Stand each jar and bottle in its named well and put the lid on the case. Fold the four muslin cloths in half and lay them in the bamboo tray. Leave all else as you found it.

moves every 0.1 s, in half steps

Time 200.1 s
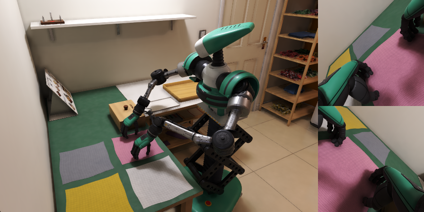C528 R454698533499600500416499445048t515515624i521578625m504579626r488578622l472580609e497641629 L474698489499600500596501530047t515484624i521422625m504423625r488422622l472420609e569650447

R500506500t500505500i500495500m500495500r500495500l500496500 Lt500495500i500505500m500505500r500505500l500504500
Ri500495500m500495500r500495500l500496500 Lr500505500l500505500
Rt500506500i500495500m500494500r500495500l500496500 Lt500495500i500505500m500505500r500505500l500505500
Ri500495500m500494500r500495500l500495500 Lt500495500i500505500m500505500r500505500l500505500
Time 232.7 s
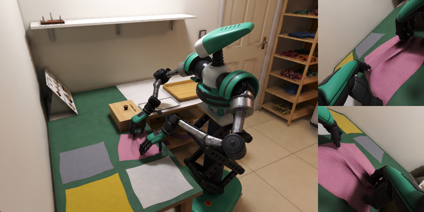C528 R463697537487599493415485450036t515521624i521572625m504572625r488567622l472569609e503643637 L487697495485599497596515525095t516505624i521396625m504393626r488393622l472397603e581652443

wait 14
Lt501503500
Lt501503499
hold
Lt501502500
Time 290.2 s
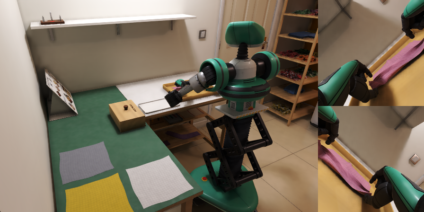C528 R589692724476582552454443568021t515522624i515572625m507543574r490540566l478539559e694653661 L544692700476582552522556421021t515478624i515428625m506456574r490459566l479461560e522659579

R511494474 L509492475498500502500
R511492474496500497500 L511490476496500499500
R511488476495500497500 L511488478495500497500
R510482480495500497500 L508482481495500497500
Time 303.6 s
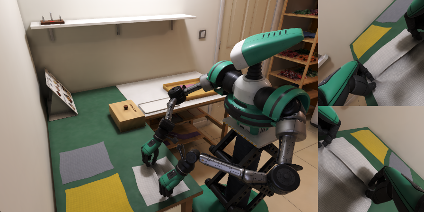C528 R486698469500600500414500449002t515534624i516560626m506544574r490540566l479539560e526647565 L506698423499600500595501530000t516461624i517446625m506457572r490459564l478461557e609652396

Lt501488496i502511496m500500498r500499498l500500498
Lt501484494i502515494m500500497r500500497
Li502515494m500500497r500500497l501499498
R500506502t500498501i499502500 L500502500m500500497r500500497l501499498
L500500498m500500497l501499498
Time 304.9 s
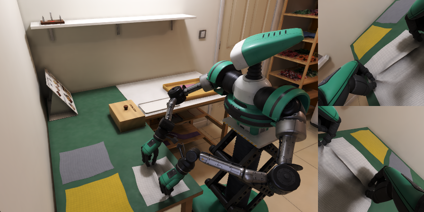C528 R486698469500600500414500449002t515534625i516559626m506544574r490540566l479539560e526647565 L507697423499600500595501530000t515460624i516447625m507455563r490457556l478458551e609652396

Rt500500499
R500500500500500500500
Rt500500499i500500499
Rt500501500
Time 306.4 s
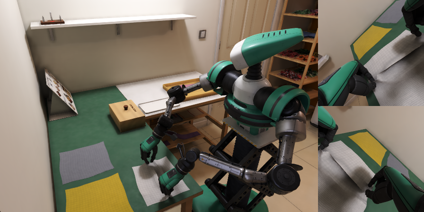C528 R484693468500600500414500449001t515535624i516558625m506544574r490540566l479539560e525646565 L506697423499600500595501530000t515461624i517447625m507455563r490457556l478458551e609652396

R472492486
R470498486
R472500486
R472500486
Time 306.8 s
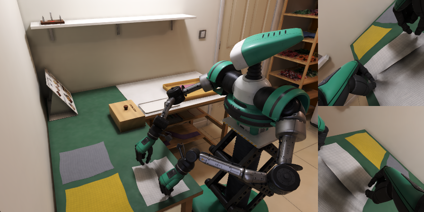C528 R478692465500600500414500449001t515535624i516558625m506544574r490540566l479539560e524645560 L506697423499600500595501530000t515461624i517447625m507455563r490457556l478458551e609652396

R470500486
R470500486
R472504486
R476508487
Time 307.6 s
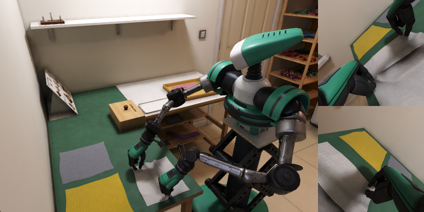C528 R470697461500600500414500449001t515535624i516558625m506544574r490540566l479539560e524645553 L506697423499600500595501530000t515461624i517447625m507455563r490457556l478458551e609652396

R498508500
R496502497
R493500494
R489500494
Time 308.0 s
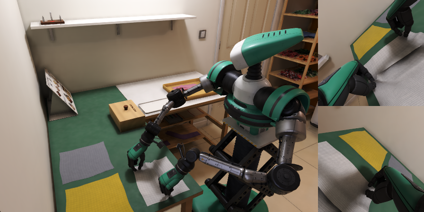C528 R469698460500600500414500449001t515535624i516558625m506544574r490540566l479539560e524646552 L506697423499600500595501530000t515461624i517447625m507455563r490457556l478458551e609652396

R485500493e495490487
R483500492
R481500492
R482500490
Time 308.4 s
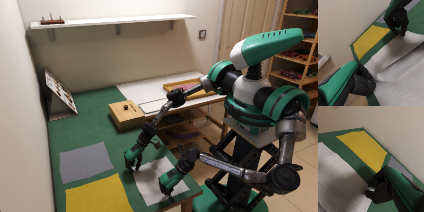C528 R466698459500600500414500449002t515534625i516558625m506544574r490540566l479539560e524644549 L506697423499600500595501530000t515461624i517447625m507455563r490457556l478458551e609652396

R480500490t500502500
R482500490
R481500492
R481500492t500503499
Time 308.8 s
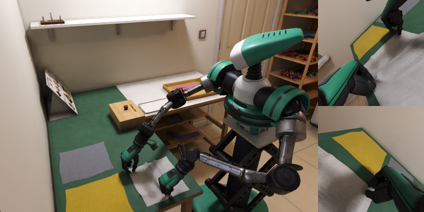C528 R462698457500600500414500449002t515534625i516558625m506544574r490540566l479539560e523643545 L506697423499600500595501530000t515461624i517447625m507455563r490457556l478458551e609652396

R484500491
R487500493t499502499
R491498494
R493498496
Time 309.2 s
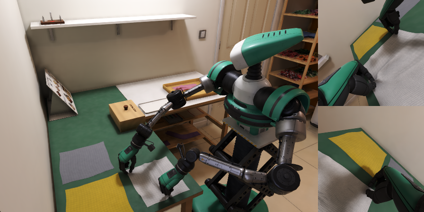C528 R459698455500600500414500449000t515537624i516558625m506544574r490540566l479539560e524642541 L506697423499600500595501530000t515461624i517447625m507455563r490457556l478458551e609652396

Rt500499500
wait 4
R500500500
hold
hold
R500492500
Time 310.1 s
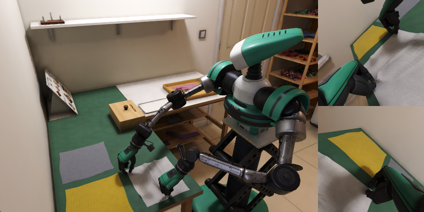C528 R459698455500600500414500449000t515536624i516558625m506544574r490540566l479539560e524642541 L506697423499600500595501530000t515461624i517447625m507455563r490457556l478458551e609652396

R500484500
R502474502
R507470504t500496500i499504500
R518476510t500490500i499510500
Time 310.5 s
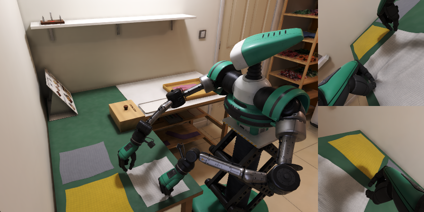C528 R460693456500600500414500449003t515534624i516560625m506544574r490540566l479539560e523641542 L506697423499600500595501530000t515461624i517447625m507455563r490457556l478458551e609652396

R528486514t500485500i499515500
R533494517t500487500i499513500
R535498517
R537500518
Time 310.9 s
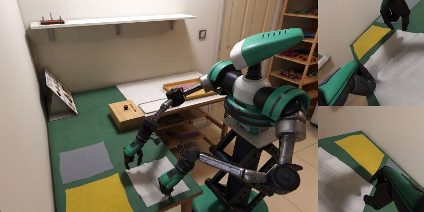C528 R466692459499600500414499449024t514520624i515574625m506544574r490540566l479539560e523643549 L506697423499600500595501530000t515461624i517447625m507455563r490457556l478458551e609652396

R537502518500498498500e499502533
R535500517
R535500517
R535500517
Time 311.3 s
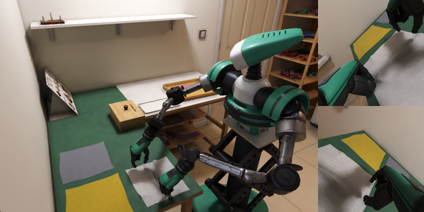C528 R474692463500600500414500448025t514519624i515574625m506544574r490540566l479539560e523644556 L506697423499600500595501530000t515461624i517447625m507455563r490457556l478458551e609652396

R535500517
R537500518500498500500
R535502517
R529506516
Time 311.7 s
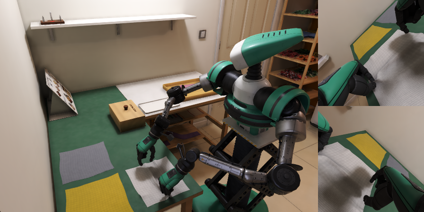C528 R481692466499600499415499448025t514519624i515574625m506544574r490540566l479539560e524645562 L506697423499600500595501530000t515461624i517447625m507455563r490457556l478458551e609652396

R524512513
R515518507
R506516501
R502510498
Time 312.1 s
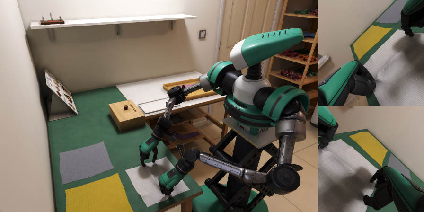C528 R484695468499600500415499448025t514519624i515574625m506544574r490540566l479539560e526646564 L506697423499600500595501530000t515461624i517447625m507455563r490457556l478458551e609652396

hold
hold
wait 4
R498498500t500496500i500504500 L500498500t501484494i502515494
Rt500492500i500508500 Lt501493497i501506497m500500502r500501502l500501501
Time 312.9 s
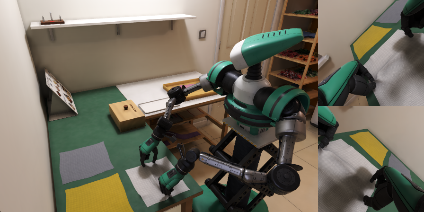C528 R484695467500600500415499448028t514517624i515577625m506544574r490540566l479539560e526647564 L506697423499600500595501530000t515461624i516447625m507455563r490457556l478458551e609652396

Lt500508500i500491500m500501507r500502507l501501503
Rt501496500 Lt500517500i499482500m500503508r500502506l501502507
R500500500 Lt499519501i498480501m500501508
Lt500512500i499488500r500500502
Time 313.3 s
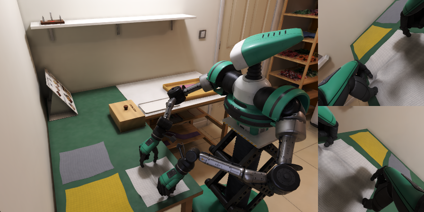C528 R484695467500600500415499448036t515512624i515582625m506544574r490540566l479539560e526647564 L506697423499600500595501530019t515477625i515429625m507457572r490459562l479461557e609652396

Lt500504500m500500502r500500502l500500502
Lm500500502l500500502
Li500500501r500500502
hold
Lr500500502
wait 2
R500500500
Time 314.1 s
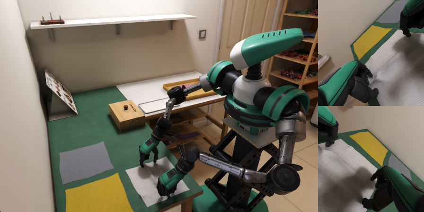C528 R484696467500600500415499448036t515511624i515582625m506544574r490540566l479539560e526647564 L506697423499600500595501530021t515479624i515427626m507457575r490459566l479461560e609652396

R500502500
R500504500502498498500 L502502500
R500506500 L502504500
R500504500 L500504502500498502500
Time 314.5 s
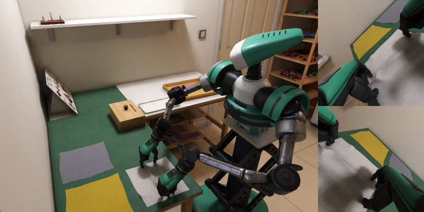C528 R484697467500600501415501447036t515511624i515582625m506544574r490540566l479539560e526647563 L507697423499600500595501530021t515479624i515427626m507457575r490459566l479461560e609652396

R500506500 L500504502
R500506500 L502504502
R500506500 L502504500
R500506500 L500504500500500502500
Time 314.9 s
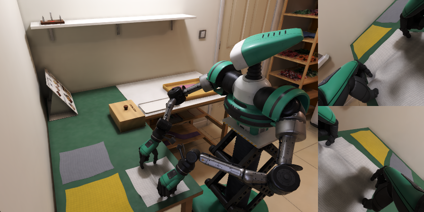C528 R484698467500600501415501447036t515511624i515582625m506544574r490540566l479539560e526647563 L507698423498600500595502531021t515479624i515427626m507457575r490459566l479461560e610652396

R500506500500498498500 L500504500
R500504500
R500504500 L500506500
Ri501500501
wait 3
Rt500503500i501497500 Lt501497500i500504500
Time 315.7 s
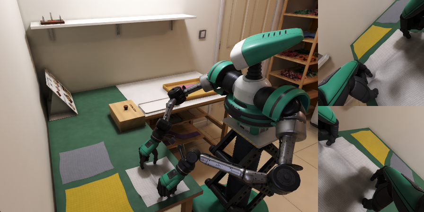C528 R484698467501600500416501446036t515511624i515582626m506544574r490540566l479539560e526647563 L507698423498600500595502531021t515479624i515427626m507457575r490459566l479461560e610653396

Rt499505500i500495500 Lt501495500i500506500
Li500507500
Rt500504500 Lt500495500i500507500
Rt501504500i501495500 Lt500497500i500507500
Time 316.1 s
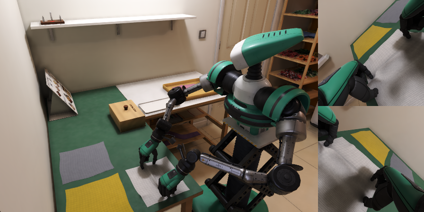C528 R484698467500600500416501446031t515516624i514581625m506544574r490540566l479539560e526647563 L507698423498600500595502531017t515478625i515435626m507457575r490459566l479461560e610653396

Rt500503500 Lt500499500i500507500
Rt500503500i501500500 Lt500497499
Rt500503500 Lt501484497i502514496m500500498r500500498l500500499
Rt500503500 Lt503471492i505525489m500500497r500500497l500500497
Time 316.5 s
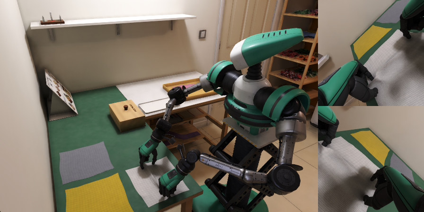C528 R483698467501600500416501446028t515520624i515581625m506544574r490540566l479539560e526647563 L506698423498600500595502531009t515474624i516441626m507457574r490459566l479461560e610653396

Rt500503500 Lt504467487i507531483m500500497
Rt500503500 Lt503475489i504521487m500500497r500500497l501500497
Rt500503500 Lm500500497r500500497
Rt500503500 Lm500500497l501499498
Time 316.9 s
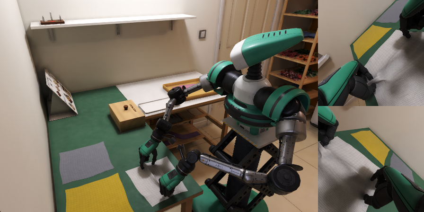C528 R484698467501600500416501446026t515522624i515582625m506544574r490540566l479539560e526647563 L507699423498600500595502531000t515464622i518450623m507457570r491460562l479461556e610653396

Rt500503500 Lt503475489i504523487m500500497r499500497l500499498
Rt500504500 Lt503475489i504524487m500500497l500500498
Lt503475490i504524488m500500497r500500497l500500498
Rt500504500 Lt503477491i504522489m500500497r500499497l500499498
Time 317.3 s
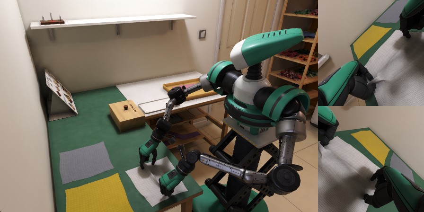C528 R484698468501600501416501446025t515522625i515582625m506544574r490540566l479539560e526647563 L507699423498600500595502531000t515464623i517451624m507457566r490460559l479460553e610653396

Rt500505500 Lt503478492i504520490l500499498
Lt502482494i503517493m500499498
Rt500506499 Lt502486496i503513495r500499499l500499499
Rt500503499 Lt502489497i502510496
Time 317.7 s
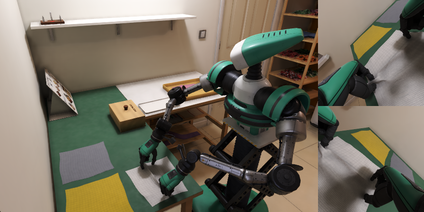C528 R484698467501600501416501446024t515524625i515582625m506544574r490540566l479539560e526647563 L507699423498600500595502531000t515464623i523452624m507456563r490458557l478458551e610653396

Rt501513497i501488499m500500499r500500499l500501499 Lt500492498i498507497m500499499r500499499
Rt502523493i502476496m501500497r500500497l500500497 Lt500495499i494503499
Rt503530488i503467491l501500497 Lt502497500i498503499m500500501r500499501l501501501
Rt503525489i504472491m500500497r500500497l501500497 Lt503498500i500502500m500501503r500500502l501501502
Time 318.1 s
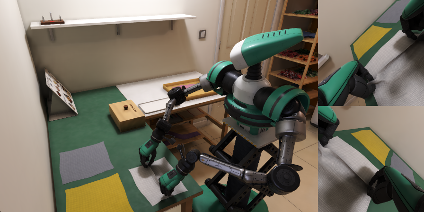C528 R484699467501600501416501446000t517546618i516560622m507544571r490540563l479539557e526647563 L506698424498600500595502531000t512464624i517451625m507455563r490457557l478459552e610653396

Rt502517493m500500497r500500497l501501497 Lt503498500i500501500m500501504r500501503l501501503
Rt501515494m500500497 Lt503499500m500501504r500501504l500501503
Rt500516493i501482493m500500497r500500497l500500498 Lm500500504r500501504l500501503
Rt500516492i501480492m500500497r500501497l500500498 Lm500500504l500501503
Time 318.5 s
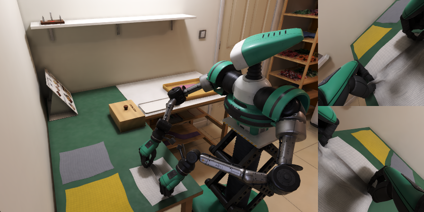C528 R484699467501600501416501446000t517548619i516561623m506544567r490540560l479540554e526647563 L506698423498600500595502531000t513464624i517450625m507456569r490459561l479460555e610653396

Rt501517492i502479492m500500497l500500498 Lr500501502
Rt502518492i504478492m500500497r500501498l500501498 Lm500500502r500500502l500500502
Ri504478491r500501498 Li500501499m500500502
Rt502519491i504477490m500501498l500501499 Lt502495499i501505498
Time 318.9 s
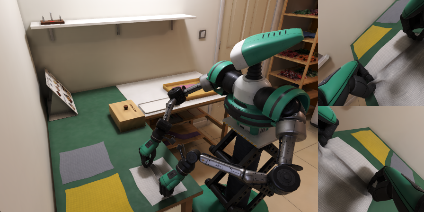C528 R484698467501600501416501446000t517549620i516562624m507544564r490541557l478540552e526647563 L506698423498600500595503531000t514464624i517450625m507456572r490459564l478460558e610653396

Rt502520490i504476489r500501499l500501499 Lt503489497i502511496m500500499r500500499l501500499
Rr500501499 Lt503482494i503517492m500500497r500500497l501499498
Lt503481494i503518492
Rt502520489i505475489r499501499 Lm500500497r500500497l500500498
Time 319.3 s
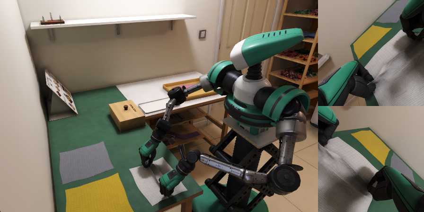C528 R484698467501600501416501446000t517549620i516562624m507545563r490542556l478541551e526647563 L507698423498600500595502531000t513463624i517450625m507456569r490459561l479460556e610653396

Lm500500497r500500497l500500498
Lm500500497l500500498
Lm500500497r499499497l500499498
Lm500500497l500499498
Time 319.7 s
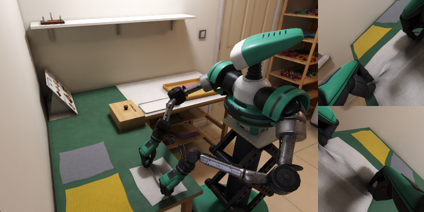C528 R484698467501600501416501446000t517549620i515562624m507545563r489543556l478541551e526647563 L507698423498600500595502531000t513463624i517450625m507456565r490459558l478459553e610653396

R500502500 Ll500499498
R500498500 Lm500499498r500499499l500499498
R500492500 Lr500499499
R498486500 Lr500499499
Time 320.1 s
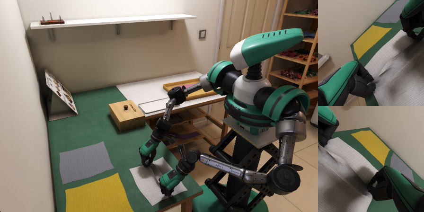C528 R484697467501600501416501446000t517549620i515562624m507545563r489543556l478541551e526647563 L507698423498600500595502531000t513463624i517450625m507455563r490458556l478458551e610653396

R498482500e494488501
R500484500
R500486500
R498488500
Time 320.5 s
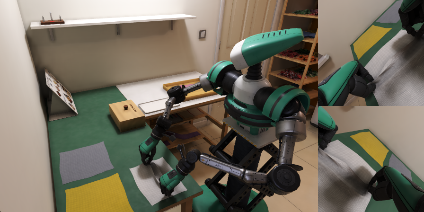C528 R484694467501600501416501446000t517549620i515562624m507545563r489543556l478541551e525645563 L507698423498600500595502531000t513463624i517450625m507455563r490457556l478458551e610653396

R498492500t502516492i504478491m500500501r500500501
R500498500t500498499i502492497m500498503r500499504l500499501
R502500500500500502500t499476504i500508501m500500506r501498508l501498505
Rt498469504i499515502m500499506r500499506l501498508
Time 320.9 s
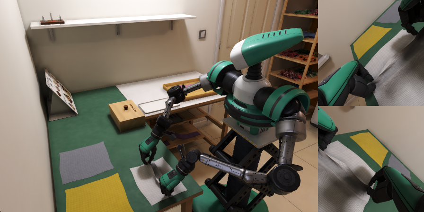C528 R484693468500600501416501446002t516537623i516564624m507544567r490541562l478540554e525645564 L507698423498600500595502531000t513463624i517450625m507455563r490457556l478458551e610653396

Rt499471503i499517502m500500505
Rt499486501i499508501r500500502
R502500500500500502500t500496500i500502500m500500504r500500502
hold
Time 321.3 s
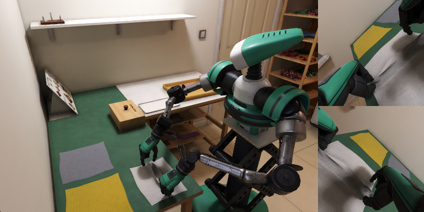C528 R484693468499600500416500446028t515517625i515577626m507543573r490541565l479539559e525645564 L507698423498600500595502531000t513463624i517450625m507455563r490457556l478458551e610653396

Rr500499501
Rr500499501
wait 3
R500502500498500500500
R500504500
R500506500
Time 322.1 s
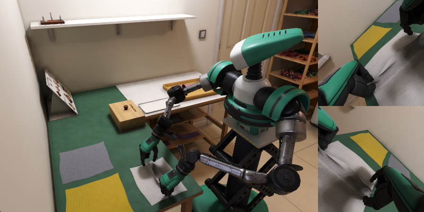C528 R484694468499600500416499446028t515517624i515577626m507543574r490540566l479539559e525646565 L507698423498600500595502531000t513463624i517450625m507455563r490457556l478458551e610653396

R500508500
R500510500
R500510500
R500510500
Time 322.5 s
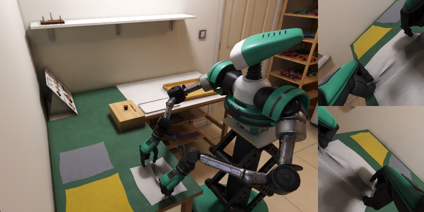C528 R484695468499600500416499446028t515517624i515577626m507543574r490540566l479539559e526646565 L507698423498600500595502531000t513463624i517450625m507455563r490457556l478458551e610653396

R500510502
R500510502
R500510502500500502500
R500508500
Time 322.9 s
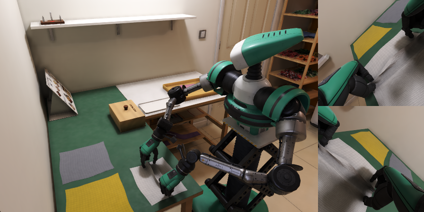C528 R484698468499600499416499446028t515517624i515577626m507543574r490540566l479539559e526647565 L507698423498600500595502531000t513463624i517450625m507455563r490457556l478458551e610653396

R500504500498500500500
hold
R500502500
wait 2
Rt500505500i500494500
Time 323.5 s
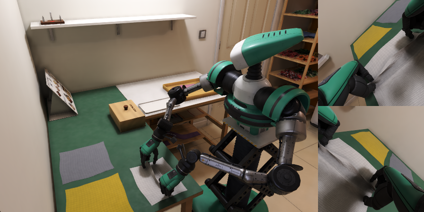C528 R484698468499600499416498446027t515517624i515577626m507543574r490540566l479539559e526647565 L507698423498600500595502531000t513463624i517450625m507455563r490457556l478458551e610653396

hold
Ri500494500
Rt500505500i500494500
Rt500506500i500494500
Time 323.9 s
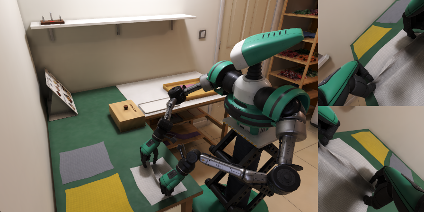C528 R485698468499600499416499446022t515519625i515569626m507543574r490540566l479539559e526647565 L507698423498600500595502531000t513463624i517450625m507455563r490457556l478458551e610653396

Ri500494500
Rt500502500i500493500
Ri501493500
Ri501493499
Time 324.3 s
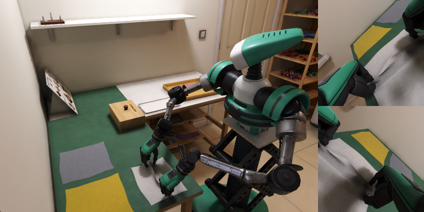C528 R485698468499600499416499446018t514520625i515562626m507543574r490540566l479539559e526647565 L507698423498600500595502531000t513463624i517450625m507455563r490457556l478458551e610653396

Rt501511498i501492498
Rt502524494i503482493m500500498r500501498l500500498
Rt503535489i505474487m500500497r500500497
Rt503530489i505477487m500500497r500500497l501500497
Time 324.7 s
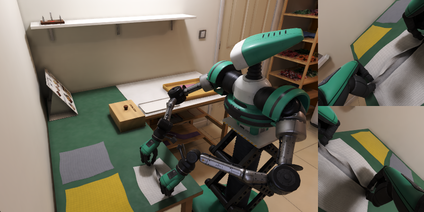C528 R484698468499600499416499446000t515533622i518548622m507543572r490540564l479539558e526647565 L507698423498600500595502531000t513463624i517450625m507455563r490457556l478458551e610653396

Rm500500497r500500497
Rt503525489i504480488m500500497r500500497l501501498
Rt503526489i504479488m500500497r500500497l501501498
Ri505478488m500500497r500500497l500500498
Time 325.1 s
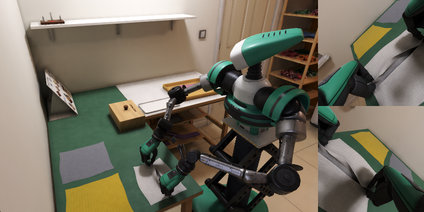C528 R484698468499600498416498446000t515535622i518549622m507543569r490540561l479540555e526647565 L507698423498600500595502531000t513463624i517450625m507455563r490457556l478458551e610653396

R500504498t504526489i505477488m500500497l500500498
Rm500500497r500501497l500500498
Rt503524491i504479490m500500497l500501498
Rt503523492i504482491m500501498
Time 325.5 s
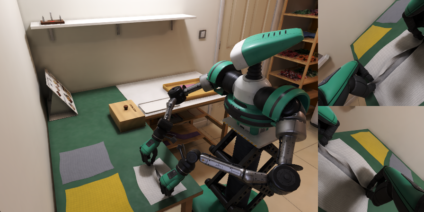C528 R484698468499600498416498446000t515534623i517547623m507544564r490541557l479540552e526647565 L507698423498600500595502531000t513463624i517450625m507455563r490457556l478458551e610653396

Rt502520493i503485493r500501499l500501499
Rt502516495i502488495m500501499l500501499
Rt501512497i501492498r499501499
Rt501509498i500495499r499501499
